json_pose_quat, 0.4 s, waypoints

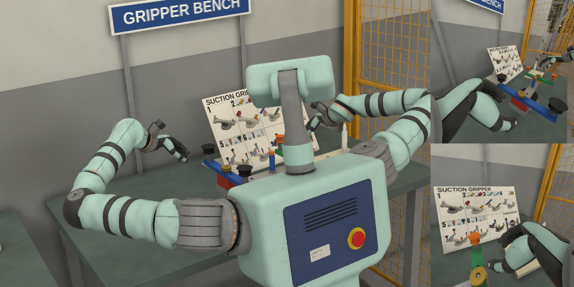R 572 -409 183, 45 50 -74, 75 -66 1, 36, tips 13 15 105, 17 64 106, 3 63 105. L 546 41 232, -37 -63 -68, -87 49 2, 42, tips 13 -12 104, 18 -66 105, 4 -67 105. Base. Camera -849 682 845, 83 -44 -36, -49 -87 -7
{"right": {"position": [0.572, -0.409, 0.183], "rotation": [0.144, -0.849, -0.384, -0.332], "gripper": 0.036, "thumb": [0.013, 0.015, 0.105], "index": [0.017, 0.064, 0.106], "middle": [0.003, 0.063, 0.105]}, "left": {"position": [0.546, 0.041, 0.232], "rotation": [0.352, 0.467, -0.788, 0.193], "gripper": 0.042, "thumb": [0.013, -0.012, 0.104], "index": [0.018, -0.066, 0.105], "middle": [0.004, -0.067, 0.105]}, "base": [0.000, 0.000, 0.000]}

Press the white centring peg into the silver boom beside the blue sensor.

{"right": {"position": [0.606, -0.552, 0.183], "rotation": [0.095, -0.894, -0.250, -0.360], "index": [0.017, 0.063, 0.106]}, "left": {"gripper": 0.041}}
